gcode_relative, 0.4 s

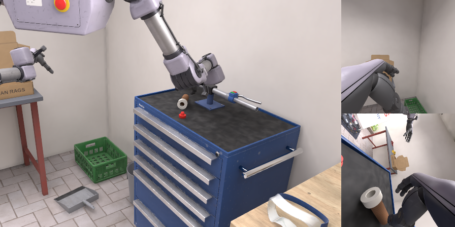R 544 -308 86, 65 22 -73, -4 97 26, 55, tips 15 12 124, 24 82 125, 5 82 126, -14 82 122, -36 83 109. L 361 318 196, 71 -20 -67, -55 -75 -36, 96, tips 15 12 123, 26 -105 124, 5 -106 125, -16 -106 122, -40 -102 103. Base. Camera -979 -575 638, 89 20 -40, 23 -97 5

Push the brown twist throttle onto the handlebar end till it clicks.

T1 G91 G1 X10.5 Y2.9 Z-36.7 A0.0 B0.0 C-0.5 S44.4
T1 M100 (thumb) 0.0 6.2 0.0
T1 M100 (index) 0.2 -5.2 0.0
T1 M100 (middle) 0.0 -5.1 0.0
T1 M100 (ring) -0.2 -5.2 0.0
T1 M100 (little) 1.3 -5.9 0.0
